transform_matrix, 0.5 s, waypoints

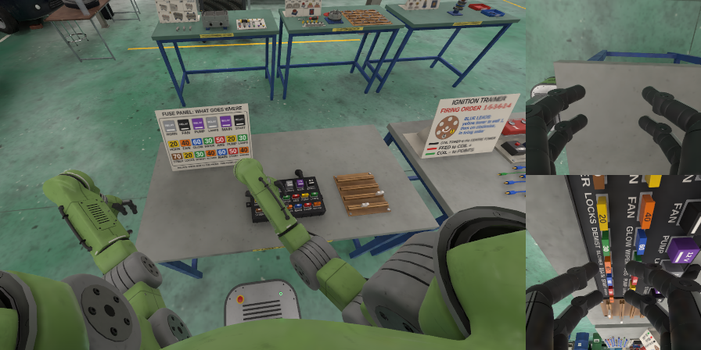R 442 -124 119, 0 -48 -88, 100 -1 0, 28, tips 18 -22 146, 18 21 146, -18 20 147, -18 -20 147. L 415 463 130, 0 0 -100, 100 1 0, 60, tips 19 38 147, 18 -38 147, -18 -37 147, -18 38 146. Base. Head -7 56. Camera 103 -7 817, 55 -7 -83, -12 -99 0
right matrix: 0.014 1.000 -0.004 0.442 0.877 -0.014 -0.481 -0.124 -0.481 0.004 -0.877 0.119; gripper: 0.028; thumb: 0.018 -0.022 0.146; index: 0.018 0.021 0.146; middle: -0.018 0.020 0.147; ring: -0.018 -0.020 0.147
left matrix: -0.006 1.000 0.001 0.415 1.000 0.006 0.000 0.463 0.000 0.001 -1.000 0.130; gripper: 0.060; thumb: 0.019 0.038 0.147; index: 0.018 -0.038 0.147; middle: -0.018 -0.037 0.147; ring: -0.018 0.038 0.146
base: 0.000 0.000 0.000
head: -0.121 0.976

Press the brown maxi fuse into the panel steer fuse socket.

right matrix: 0.014 1.000 -0.003 0.457 0.949 -0.014 -0.316 -0.252 -0.316 0.002 -0.949 0.131; gripper: 0.070; thumb: 0.018 -0.042 0.147; index: 0.018 0.043 0.147; middle: -0.018 0.042 0.146; ring: -0.018 -0.043 0.147
left matrix: -0.005 1.000 0.001 0.415 1.000 0.005 0.001 0.463 0.001 0.001 -1.000 0.130; index: 0.018 -0.038 0.146; ring: -0.018 0.038 0.147
